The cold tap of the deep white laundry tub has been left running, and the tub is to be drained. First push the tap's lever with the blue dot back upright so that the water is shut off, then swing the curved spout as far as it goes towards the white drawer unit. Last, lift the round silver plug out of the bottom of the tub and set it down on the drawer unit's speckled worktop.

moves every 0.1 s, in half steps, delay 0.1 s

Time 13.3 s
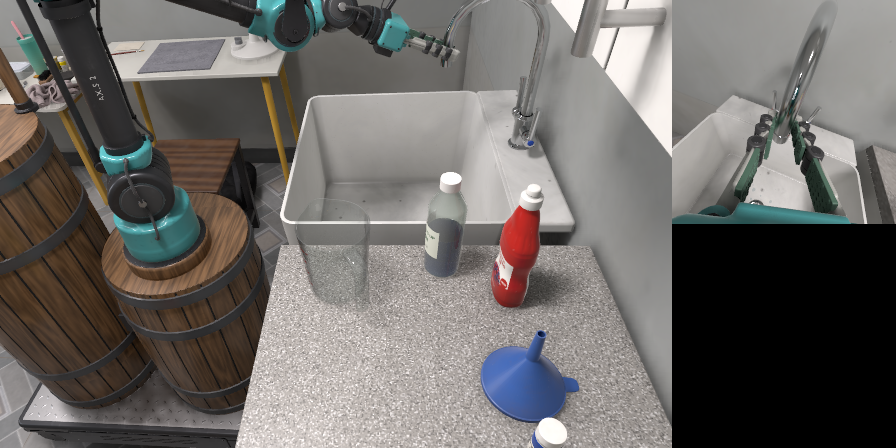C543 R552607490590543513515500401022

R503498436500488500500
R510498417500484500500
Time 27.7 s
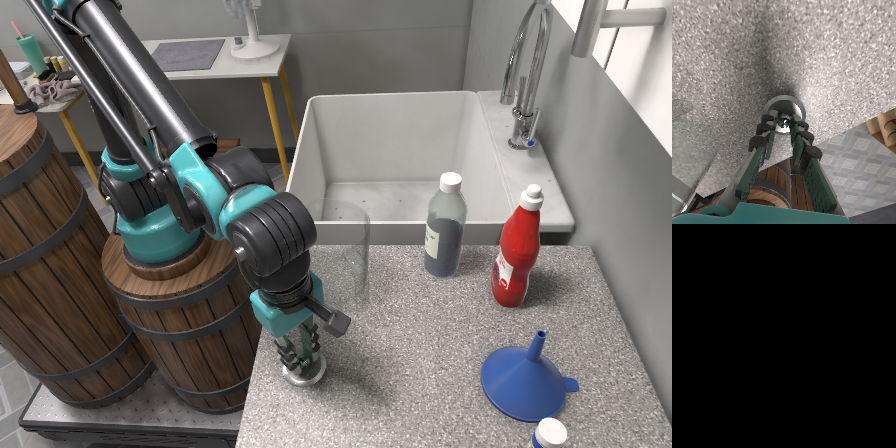C543 R478655340500600500426500433019

hold
hold
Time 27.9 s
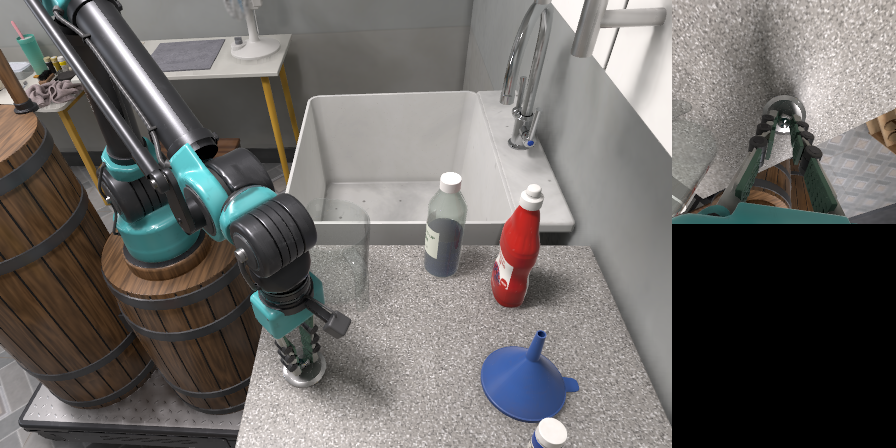C543 R478656340500600500426500433019

R499502504500500500531
hold
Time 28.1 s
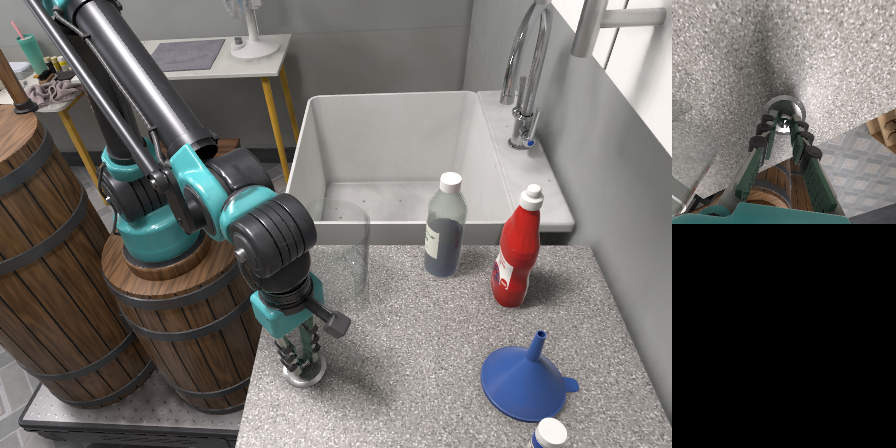C543 R478656340500600500426500433019

hold
hold
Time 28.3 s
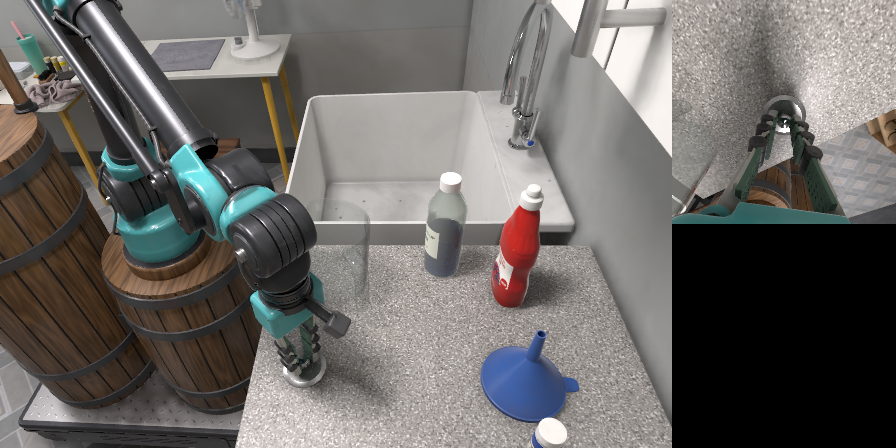C543 R478656340500600501426500433023

hold
hold
